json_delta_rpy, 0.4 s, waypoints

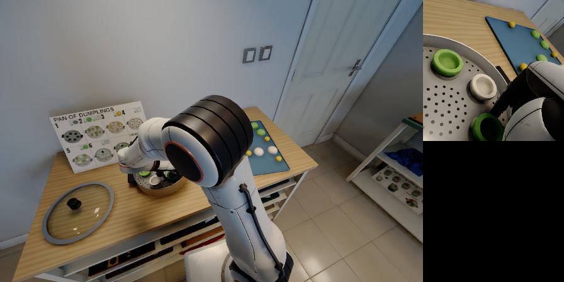R 525 180 62, 0 0 -100, 56 -83 0, 28, tips 21 31 176, 21 100 177, 9 62 97, -14 58 86, -30 57 78. Base. Camera 20 134 748, 69 -21 -70, -29 -96 0

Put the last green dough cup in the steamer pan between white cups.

{"arm": {"position": {"x": 0.2, "y": -0.7, "z": -0.4}, "grip": 0.25, "thumb": {"thumb_x": 0.0, "thumb_y": -4.0, "thumb_z": 0.3}, "index": {"index_x": 0.0, "index_y": 3.9, "index_z": 0.1}, "middle": {"middle_x": -0.1, "middle_y": 0.1, "middle_z": 0.0}, "ring": {"ring_x": -0.5, "ring_y": -0.2, "ring_z": 0.1}, "little": {"little_x": 0.7, "little_y": -0.1, "little_z": 0.1}}, "base": {"forward": 0.2, "left": -0.2, "turn_left": 0.0}}
